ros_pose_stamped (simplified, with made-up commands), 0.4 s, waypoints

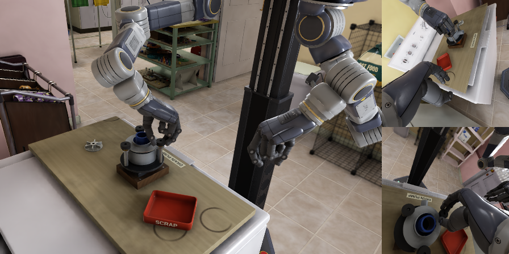R 476 41 142, 1 0 -100, -92 39 0, 18, tips 14 30 124, 24 62 125, 7 64 125, -10 43 56, -22 42 51. L 366 295 172, 0 0 -100, -71 70 0, 27, tips 15 -26 124, 24 -68 125, 6 -68 125, -10 -40 66, -21 -39 59. Base. Camera 913 550 567, -64 -59 -49, -71 70 7
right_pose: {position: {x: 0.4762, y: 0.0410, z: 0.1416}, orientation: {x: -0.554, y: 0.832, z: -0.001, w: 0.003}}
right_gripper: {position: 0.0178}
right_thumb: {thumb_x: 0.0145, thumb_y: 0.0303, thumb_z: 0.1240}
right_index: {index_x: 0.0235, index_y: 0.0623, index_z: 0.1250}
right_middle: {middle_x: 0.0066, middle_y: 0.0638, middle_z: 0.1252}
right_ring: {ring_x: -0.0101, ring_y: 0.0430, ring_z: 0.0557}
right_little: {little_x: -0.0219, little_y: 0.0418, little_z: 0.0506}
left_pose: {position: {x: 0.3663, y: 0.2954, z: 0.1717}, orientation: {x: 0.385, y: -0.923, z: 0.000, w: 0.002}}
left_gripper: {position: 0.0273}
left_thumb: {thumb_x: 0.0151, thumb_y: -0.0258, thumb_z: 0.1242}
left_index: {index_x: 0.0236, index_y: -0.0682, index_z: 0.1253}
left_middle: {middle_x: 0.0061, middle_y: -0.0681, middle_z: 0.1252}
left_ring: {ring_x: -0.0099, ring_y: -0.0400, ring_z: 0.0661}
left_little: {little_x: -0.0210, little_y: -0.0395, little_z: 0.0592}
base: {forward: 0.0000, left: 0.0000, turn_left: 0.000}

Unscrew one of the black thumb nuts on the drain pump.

right_pose: {position: {x: 0.4755, y: 0.0415, z: 0.1420}, orientation: {x: -0.689, y: 0.724, z: 0.000, w: -0.003}}
right_gripper: {position: 0.0036}
right_thumb: {thumb_x: 0.0141, thumb_y: 0.0388, thumb_z: 0.1219}
right_index: {index_x: 0.0225, index_y: 0.0565, index_z: 0.1234}
right_middle: {middle_x: 0.0064, middle_y: 0.0584, middle_z: 0.1233}
right_ring: {ring_x: -0.0102, ring_y: 0.0435, ring_z: 0.0554}
right_little: {little_x: -0.0214, little_y: 0.0418, little_z: 0.0505}
left_pose: {position: {x: 0.3661, y: 0.2948, z: 0.1719}, orientation: {x: 0.385, y: -0.923, z: 0.007, w: -0.001}}
left_gripper: {position: 0.0278}
left_thumb: {thumb_x: 0.0152, thumb_y: -0.0252, thumb_z: 0.1244}
left_index: {index_x: 0.0239, index_y: -0.0683, index_z: 0.1258}
left_middle: {middle_x: 0.0058, middle_y: -0.0686, middle_z: 0.1254}
left_ring: {ring_x: -0.0098, ring_y: -0.0401, ring_z: 0.0659}
left_little: {little_x: -0.0215, little_y: -0.0395, little_z: 0.0592}
base: {forward: 0.0003, left: 0.0004, turn_left: 0.000}
